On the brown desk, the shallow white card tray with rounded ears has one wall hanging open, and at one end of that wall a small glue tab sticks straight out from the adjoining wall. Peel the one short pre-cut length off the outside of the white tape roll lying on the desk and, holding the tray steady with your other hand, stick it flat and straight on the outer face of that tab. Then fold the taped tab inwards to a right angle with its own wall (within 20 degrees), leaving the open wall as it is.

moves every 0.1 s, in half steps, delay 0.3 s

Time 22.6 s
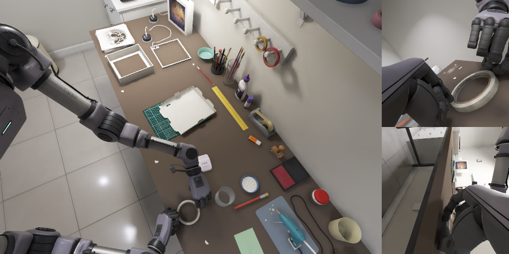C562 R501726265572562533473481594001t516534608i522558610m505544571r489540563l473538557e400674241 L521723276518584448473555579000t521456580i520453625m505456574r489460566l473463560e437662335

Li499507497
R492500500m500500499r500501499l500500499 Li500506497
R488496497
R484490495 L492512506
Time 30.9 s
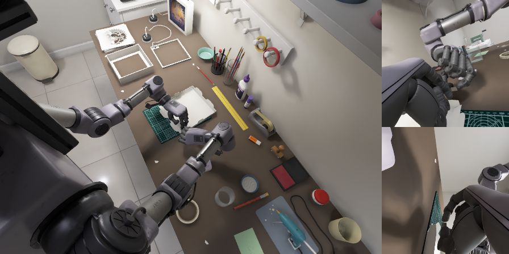C562 R505719358458561567410479462001t515535608i522557609m505544570r489541562l473538556e497667280 L500718365530581450422551536000t521456580i521446625m505448623r489460566l473463560e420667342

R496514505 L504512498
R496508506 L503510496
R496504506 L501508497
R496502505 L500506500
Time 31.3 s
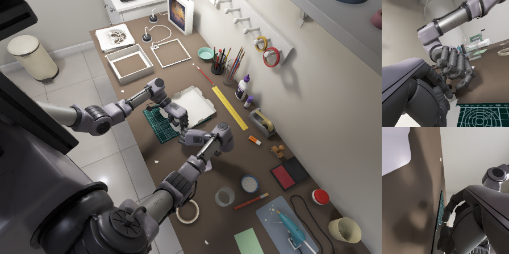C562 R505723358458561567410479462001t515535608i522557609m505544570r489541562l473538556e498666282 L500722365530581449422551536000t521456580i521446625m505448623r489460566l473463560e421667343

R497500504 L500506500
R497500504 Lm500499501
hold
Lm500500502
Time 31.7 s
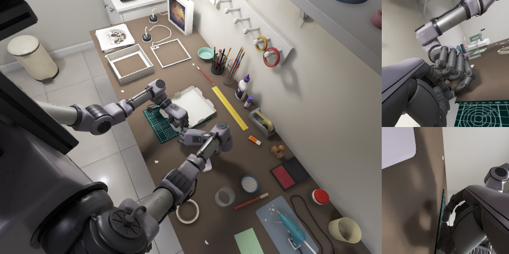C562 R504724359458561567410479462001t515535608i522557609m505544570r489541562l473538556e498665284 L501724364530581449422551536000t521456580i521446625m505448623r489460566l473463560e422666344

hold
hold
hold
R498500501
Lm500499501
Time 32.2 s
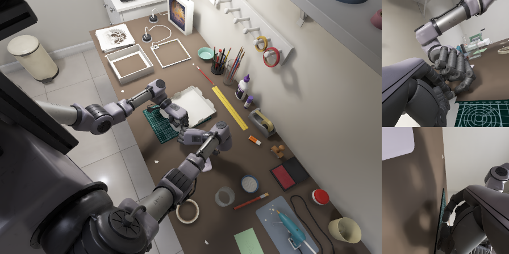C562 R503724360458561567410479462001t515535608i522557609m505544570r489541562l473538556e498665284 L501723364530581450422551536000t521456580i521446625m505448624r489460566l473463560e422666344

R497500504
Lm500498500
R498500501
R498500501
hold
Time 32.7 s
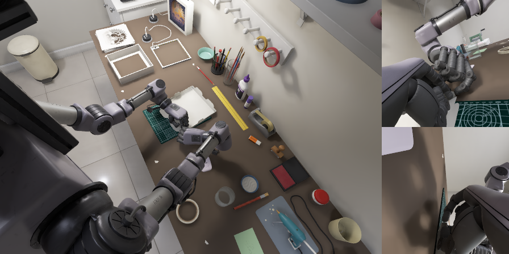C562 R503724360458561567410479462001t515535608i522557609m505544570r489541562l473538556e498665284 L501723364530581450422551536000t521456580i521446625m505448624r489460566l473463560e422666344

Li500499501m500500501
R498500501 Lm500501502
Li500498501m500502501
Li500497501m500502501
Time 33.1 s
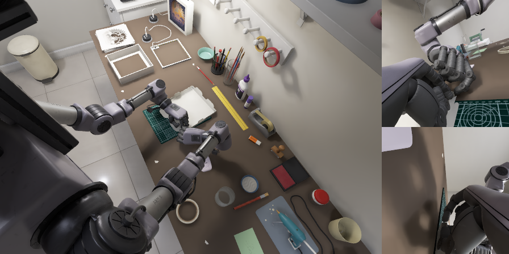C562 R503724361458561567410479462001t515534608i522557609m505544570r489541562l473538556e498665285 L501724364530581450422551536000t521456580i521446625m505447623r489460566l473463560e422666344

L499506498i500496501
Li500495500
Li501494500
Li500496500m500500499
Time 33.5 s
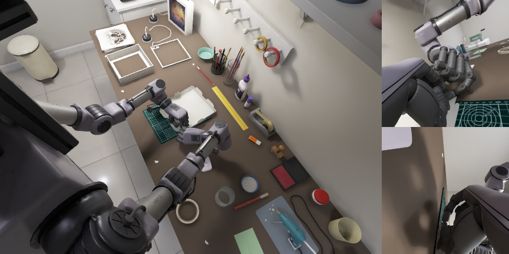C562 R503724361458561567410479462001t515534608i522557609m505544570r489541562l473538556e498665285 L501723364530581450422551536000t521456580i521446626m505448624r489460566l473463560e422666344

Li500497501
R498500501 Li500501501m500500499
Li499506499
hold
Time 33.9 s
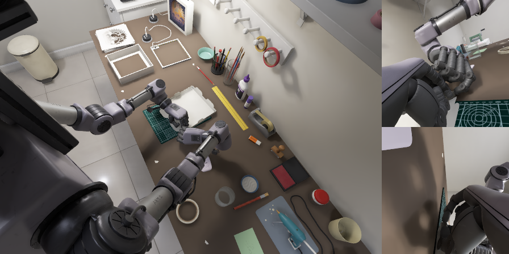C562 R503724361458561567410479462001t516534608i522556609m505544570r489541562l473538556e498665285 L501724364530581450422551536000t521456580i521444625m505448624r489460566l473463560e422666344

Li500502500m500501501
Li500498501m500501502
Li500497501
hold
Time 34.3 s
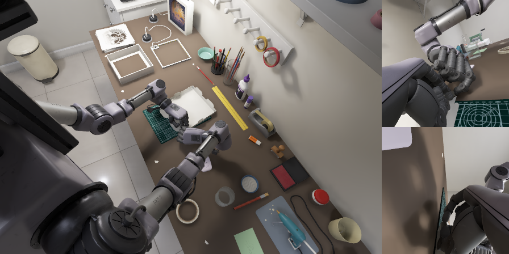C562 R503724361458561567410479462001t516534608i522557609m505544570r489541562l473538556e498665285 L501724364530581449422551536000t521456580i521449624m505448623r489460566l473463560e422666344

Lm500500501
Lm500499501
L499508498501496502500m500498500
L498506496501492502500
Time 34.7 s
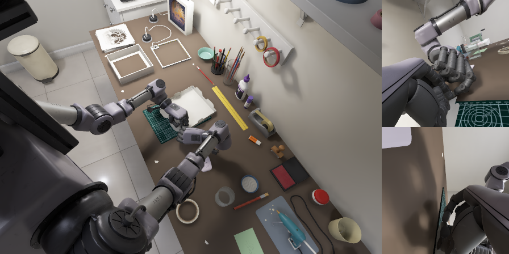C562 R502724361458561567410479462001t516534608i522557609m505544570r489541562l473538556e498665285 L501723365530581449422551536000t521456580i521446625m505449624r489460566l473463560e422666344

L497506495498492501500m500498499
L498506496498492501500
L499504498500492500500i500499500m500499500
L498504496500492500500m500501501
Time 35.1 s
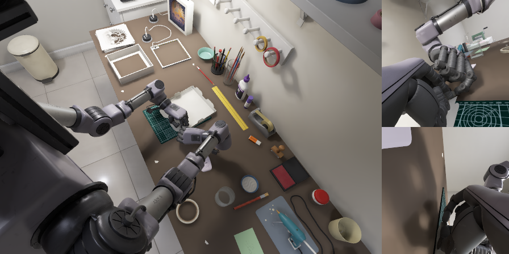C562 R503724361458561567410479462001t516535608i522557609m505544570r489541562l473538556e498665285 L501724364532581451421551533000t521456580i521446625m505447624r489460566l473463560e421667342

Lm500504501
Li500498501m500506500
L499504498i500497501m500506500
Li500495502
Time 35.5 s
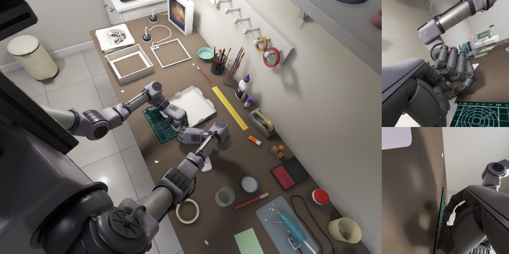C562 R503724361458561567410479462001t516535608i522557609m505544570r489541562l473538556e498665285 L501724364535581452419551528000t521456580i521447625m505447623r489460566l473463560e419669340

Li500494502m500504499
Li501493502m500503498
R498500501501502502500 Lm500501498
R496500502501506502500 Li501493501m500499498
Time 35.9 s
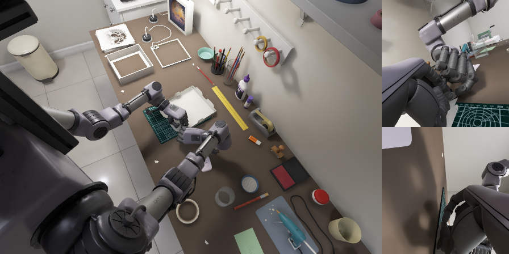C562 R503724361458561567410479462001t516535608i522556609m505544570r489541562l473538556e498665285 L501723364535581452419552528000t521456580i521446625m505449625r489460566l473463560e418669339

R496500502500506500500 Lm500499498
R496500502500506500500
R496500502500506500500 Li500496502m500501499
R496500502500506500500 Li500499501m500503500
